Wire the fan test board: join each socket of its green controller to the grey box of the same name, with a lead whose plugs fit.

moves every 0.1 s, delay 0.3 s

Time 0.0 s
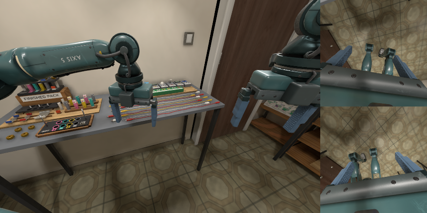C532 R558548299499600500598501483110e614507250 L476563320499600500599501483110e405519303 E510532

hold
R500498500 L500498500
R500492500e500492500 L500492500e500492500
R500484500e500484500 L500484500e500484500
R500477500e500478500 L500477500e500478500
R500473500e499477500 L500473500e501476500
R500475500e499477500 L500474500e501477500
R500477500e500478500 L500477500e500478500
R500480500e500479500 L500480500e500479500
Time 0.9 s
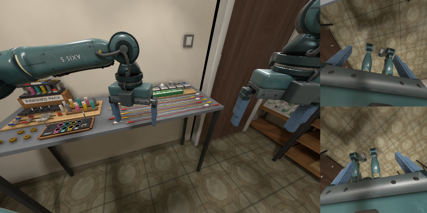C532 R558547299499600500598501483110e614505250 L476562320499600500599501483110e405517303 E510532

R500480500e500479500 L500480500e500479500
R500481500e500479500 L500480500e500479500
R500478500e500479500 L500479500e500479500
R500479500e500479500 L500480500e500479500
R500483500e501480500 L500483500e499480500
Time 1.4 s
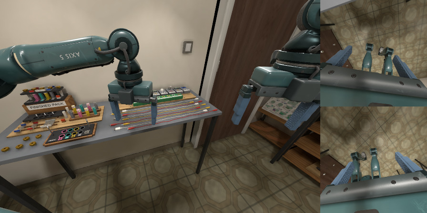C532 R558547299499600500598501483110e613505250 L476561320499600500599501483110e405517303 E510532

R500490500e501485500 L500489500e499485501
L500496500
hold
hold
hold
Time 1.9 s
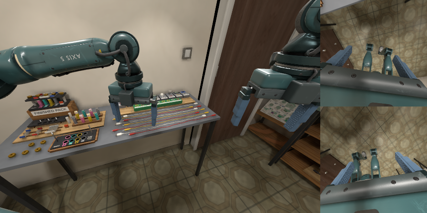C532 R558548299499600500598501483110e614507250 L476563320499600500599501483110e405519303 E510532

hold
R491500504499503509460 L505498502496495493460
R480500509498506519460 L510495504492490485460
R471497517497510530460 L516489508488484475460
R466491523496514537460e510521503 L520481512485479469460
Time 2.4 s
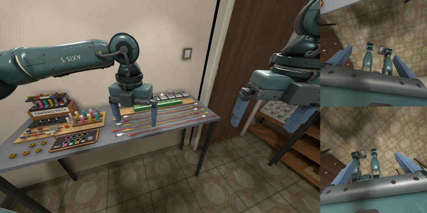C532 R557548300495600500598505481104e614507250 L477562320503600498599497485105e404520303 E510532

R468483527494518540460e511522500 L520473518483476466460
R473475530494520541460e510522500 L518466523483476465460
R482467534493522541462e511523497 L514459528484475465461
R490462536492523540500e509520497 L510454532484475465500
R499458538491523539500 L506449535483475465500
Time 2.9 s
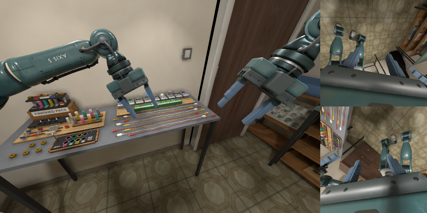C532 R542542311437578502569557456059e619518251 L486552328556581484582449527060e394530300 E510532

R506455540491523538500 L501446537482476465500
R513453542490524538500 L497443538482477465500e490509492
R518451541489524538500 L493442539481477465500
R522451539487523538500 L491442538479478466500
R525452538486521538500 L489445537477480466500
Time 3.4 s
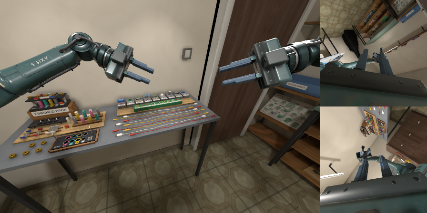C532 R542520332407522528496572431030e623528250 L489525346596529502519432571030e387537295 E510532

R528457536484520537500 L487451536475482466500
R530463534482519537500 L484458536474482467500
R531473531480518537500 L481469535472483468500
R532484529478518537500 L479480534470484470500
R532498527476517535500 L478494533468485472500
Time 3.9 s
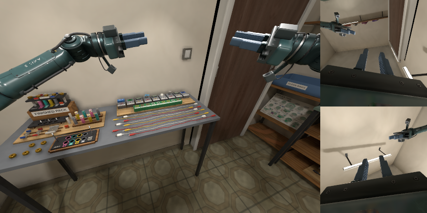C532 R556497351425476562434527430030e624533250 L483499365591479536459475588030e386539295 E510532

R531508523475516534500 L478505530466485474500
R527522519473515533500e500503501 L479519526464485476500
R524532515471515531500 L479531523462484478500e500467489
R525543511469515529500 L477542520461484481500
R527548507468517528500 L475550517461483483500
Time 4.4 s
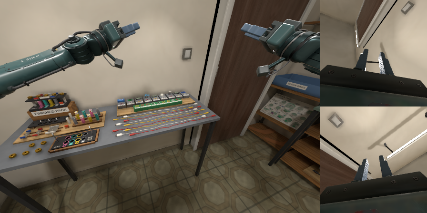C532 R572497364465475590423452457030e624535251 L472497382563474574443549566030e385528291 E510532

R528555501467518526500 L472556511461482485500
R526558494466518524500 L473561504460482487500
R523562485465518523500 L475564493459483489500e504485495
R518563476464519521500 L478565482458483491500
R511562465462518519500e499494500 L480564468457483494500
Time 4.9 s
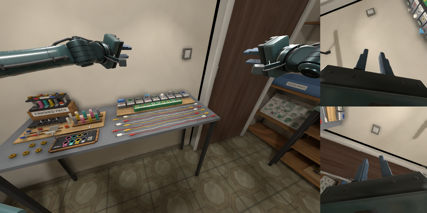C532 R585523366496521598455412517030e624534250 L459523389534519592454589498030e386518287 E510532

R506558455461517517500e499493500 L482561458456484496500
R502552445460516515500e499495500 L484554447457486498500
R498546438459515512500e499497501 L485547439457488501500
R496536432459513509500e499495500 L485537432457490504500
R495527429460510507500 L485526431459492506500
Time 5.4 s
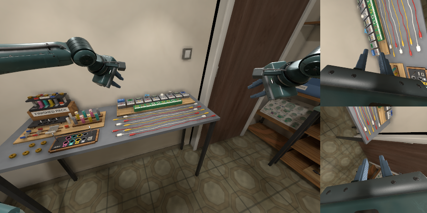C532 R590554346505578562498438578030e624532249 L448554372514578561474563427030e386514286 E510532

R496515439467507504500 L487514441467494506500
R498507455475504502500 L490506455476497505500e502497500
R499502476486502501500 L494502476486499503500
R500500491
R500500499499500500500
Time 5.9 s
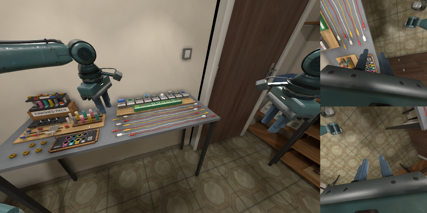C532 R588566315500600505517495598030e624531249 L441566341501600505482505402030e387513285 E510532

L500500500
R500500501 L500500500
hold
B504498503
B512494509
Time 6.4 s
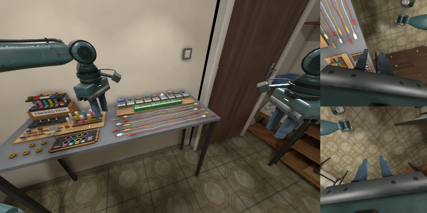C532 R588566312500600500517500598030e624531249 L440566338500600500483500402030e387513285 E510532

B522488517
B531484524
B539480530
B546477535
B552473539
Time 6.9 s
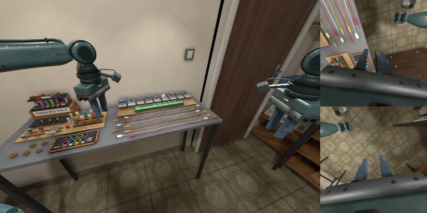C532 R588566313500600500517500598030e624531249 L440566339500600500483500402030e387513286 E510532

B557471543
B561470546
B563469548
B564468549
B564468549
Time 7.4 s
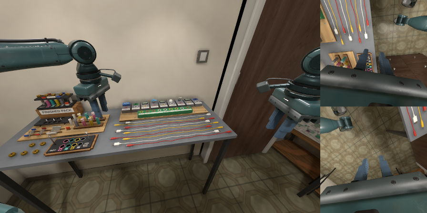C532 R588566313500600500517500598030e623531249 L440566339500600500483500402030e387513286 E510532

R500500500 B563469548
B560471546
B555473542
B550475538
B543478533
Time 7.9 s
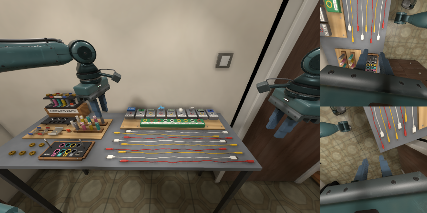C532 R588566313500600500517500598030e623530249 L440566339500600500483500402030e387512285 E510532

B536481528
B527486521
B519490515
B510495507
hold
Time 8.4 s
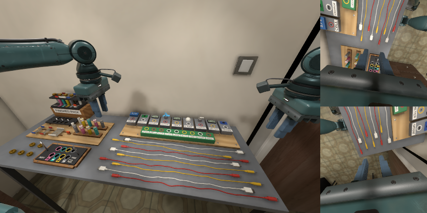C532 R588566313500600500517500598030e623530249 L440566339500600500483500402030e387512285 E510532

hold
hold
hold
hold
hold
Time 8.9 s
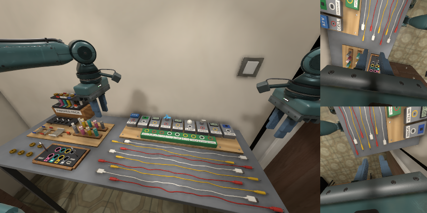C532 R588566313500600500517500598030e624531249 L440566339500600500483500402030e387513286 E510532

hold
E495510
E484533
E471561
E464577
E467572
hold
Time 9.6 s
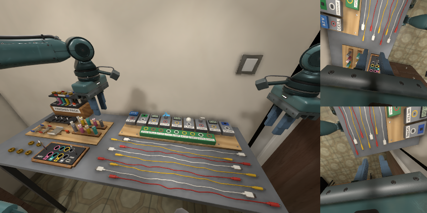C536 R585564316500600500514500599030e623529254 L437565337500600500486500401030e385511282 E508535

hold
hold
hold
hold
hold
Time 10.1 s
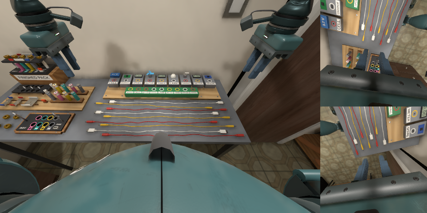C552 R572558330500600500501500600030e618522273 L422558331500600500499500400030e379504270 E500552

hold
R495510502500500495487 L502511504500501505487e504502509
R489522504500500489500 L504523508501501512500e510504519
R480538508500501482500 L506540514501502520500
R475548510499501476500 L507550519501503525500e532507543
R471553511499501474500e453502547 L509556521501503528500e542512550
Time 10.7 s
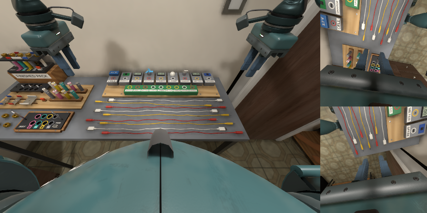C552 R570562331507600500501500600019e616522277 L423562333493600500498500400021e381505274 E500552

R470555511500501473500e443501547 L510558521502503528500e549518551
R471555510500501473500e432501545 L510557519503503528500e552529549
R473553509500501474500e426511540 L509554517502503527500
R478545508500500478500e435520529 L507544513502502521500
R483534505500500484500 L505529509502502514500
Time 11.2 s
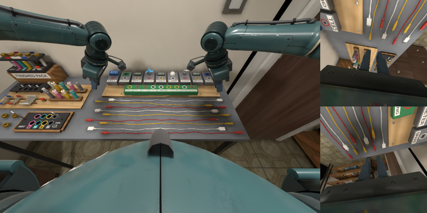C552 R556589336551586497504501600017e590523300 L427590343447585504493500400017e402513298 E500552

R491518502500500491500 L502512504501501507500
L500504501
hold
R500500500
R501501500 L499500500
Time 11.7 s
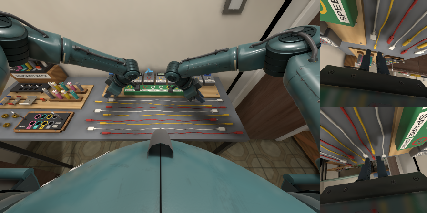C552 R549604339571570496505500600017e569532308 L430604347429570507490500401017e418523307 E500552

R507505500 L492504499
R515510500 L484509499500499500500e486510497
R521516500500501501500 L476514499500498500500e479516495
R523518499 L472516499500497500500e478517494
R518516499 L472516499500497500500e481514494
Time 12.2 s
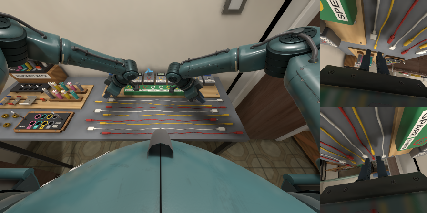C552 R552605339571571497505500600017e571532308 L427605346430571507490500400017e415524306 E500552

R511513500 L476515499500498500500e483515494
R506508502 L484514499e487514495
R502503504 L492513500e496511499
R500501505 L498509501
R500502504 L500505500
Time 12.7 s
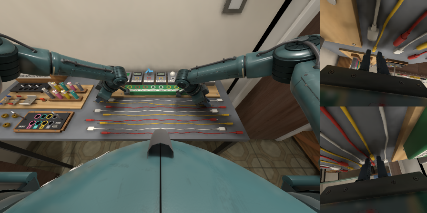C552 R560613339570571496506500600017e576535307 L414613346429571504494500400017e405532303 E500552

R500503502
R500504500 L500503500
hold
R500502500
R500502500500500500483 L500503500500500499483
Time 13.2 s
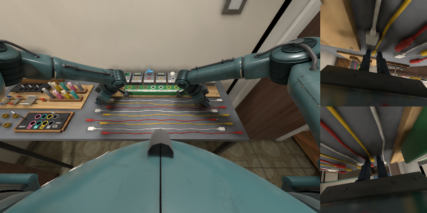C552 R560614340570571496506500600017e575536307 L413615346429570504494500400017e406534304 E500552

hold
hold
hold
hold
hold
